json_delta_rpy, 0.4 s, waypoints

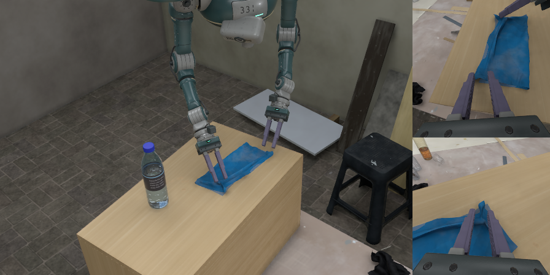R 380 -219 414, 76 7 -65, 9 -100 0, 24. L 273 6 415, 57 -52 -64, -67 -74 0, 26. Camera 1634 -569 1549, -78 20 -59, 30 95 -8

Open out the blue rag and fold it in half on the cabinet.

{"right": {"position": {"x": -32.6, "y": -4.2, "z": 51.9}, "rotation": {"roll": -0.2, "pitch": -0.2, "yaw": 0.7}, "grip": 0.75}, "left": {"position": {"x": -24.5, "y": 21.7, "z": 51.0}, "rotation": {"roll": 0.0, "pitch": -0.1, "yaw": 0.0}, "grip": 0.75}}
